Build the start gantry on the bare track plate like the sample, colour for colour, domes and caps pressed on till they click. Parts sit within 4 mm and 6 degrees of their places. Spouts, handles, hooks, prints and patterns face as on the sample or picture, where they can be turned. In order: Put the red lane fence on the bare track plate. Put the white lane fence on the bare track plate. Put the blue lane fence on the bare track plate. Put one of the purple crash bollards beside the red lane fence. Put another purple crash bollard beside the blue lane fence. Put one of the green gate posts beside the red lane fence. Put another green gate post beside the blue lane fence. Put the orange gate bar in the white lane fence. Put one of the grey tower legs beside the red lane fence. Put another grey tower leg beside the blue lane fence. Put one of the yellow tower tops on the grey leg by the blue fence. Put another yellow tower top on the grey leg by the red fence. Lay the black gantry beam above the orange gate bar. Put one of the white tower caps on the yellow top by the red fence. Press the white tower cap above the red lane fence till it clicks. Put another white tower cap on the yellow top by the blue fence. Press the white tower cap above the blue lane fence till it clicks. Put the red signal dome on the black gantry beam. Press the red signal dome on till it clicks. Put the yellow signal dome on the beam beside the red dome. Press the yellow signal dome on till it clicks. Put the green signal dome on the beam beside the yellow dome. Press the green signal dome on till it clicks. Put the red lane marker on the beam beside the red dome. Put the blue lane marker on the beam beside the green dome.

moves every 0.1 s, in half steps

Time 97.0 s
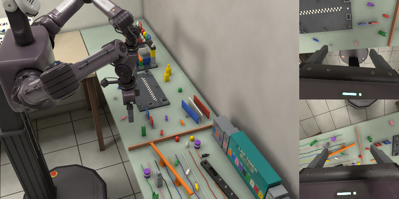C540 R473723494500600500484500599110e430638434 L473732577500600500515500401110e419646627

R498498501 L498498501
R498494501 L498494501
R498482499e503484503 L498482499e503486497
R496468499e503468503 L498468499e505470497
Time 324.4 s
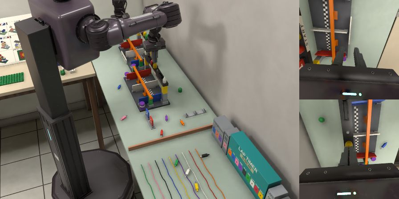C540 R500748625500600500406500467008e515649559 L448751710500600500405500468025e384648689

R521468491502500501540
R541474488502500501527
R559496483500500500500
R572522480
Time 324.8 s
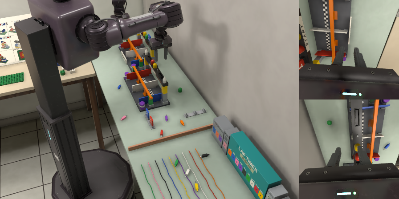C540 R510745623500600500406500467043e516646555 L448751710500600500405500468025e384648689

R574548481
R569564482e501530504
R561574483e499538512
R554576486e495540519
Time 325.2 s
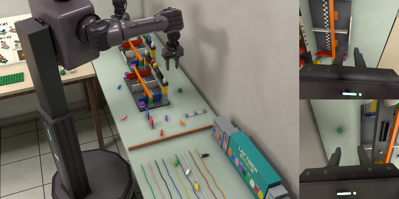C540 R525760620500600500406500467043e517653554 L448751710500600500405500468025e384648689

R547580486
R541578488
R532570490
R523562492
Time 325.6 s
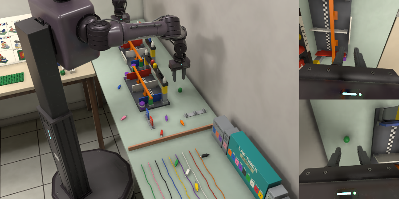C540 R534777617500600500406500467043e515663558 L448751710500600500405500468025e384648689

R514554495
R507546496
R503534497
R499522496
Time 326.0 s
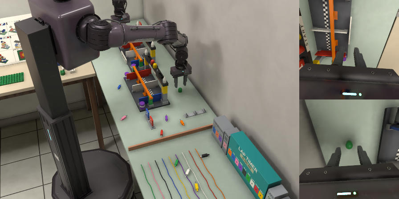C540 R536786617500600500406500467043e512670561 L448751710500600500405500468025e384648689

R499510498
hold
hold
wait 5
R499508498
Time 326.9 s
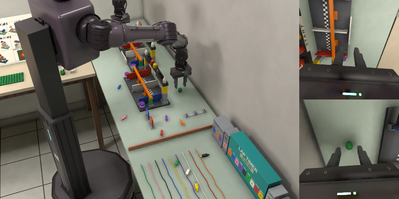C540 R536788617500600500406500467043e512672562 L448751710500600500405500468025e384648689

R499518498
R497526497
R499526498
R499522498
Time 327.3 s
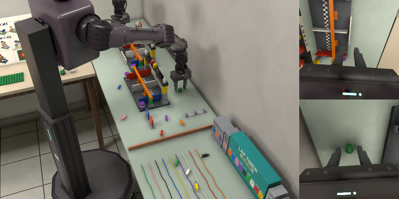C540 R536793617500600500406500467043e509676564 L448751710500600500405500468025e384648689

R499516498
hold
R499500496
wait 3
R497498497500500500468
hold
hold
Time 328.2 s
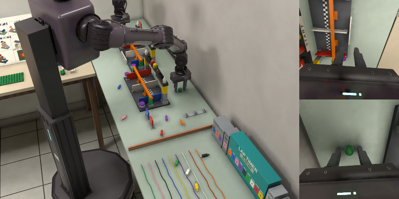C540 R536795617500600500406500467043e508678565 L448751710500600500405500468025e384648689

hold
hold
hold
hold
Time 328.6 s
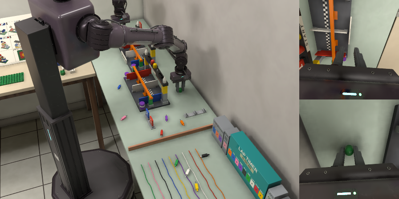C540 R536795617500600500406500467022e508678565 L448751710500600500405500468025e384648689

hold
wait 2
R499486496
R499472496
R495456496
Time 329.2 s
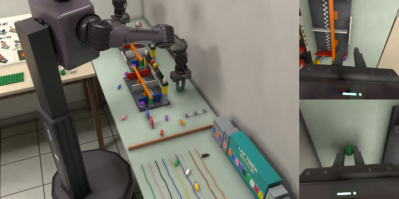C540 R536792617500600500406500467022e510675563 L448751710500600500405500468025e384648689

R488446497
R483434495
R472424496
R462416496
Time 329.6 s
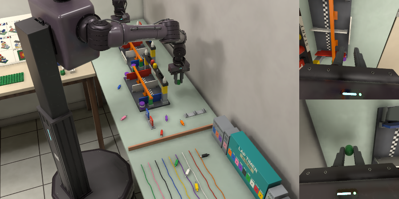C540 R532778617500600500406500467022e515666557 L448751710500600500405500468025e384648689

R456412494
R450412494
R445416495
R445422495
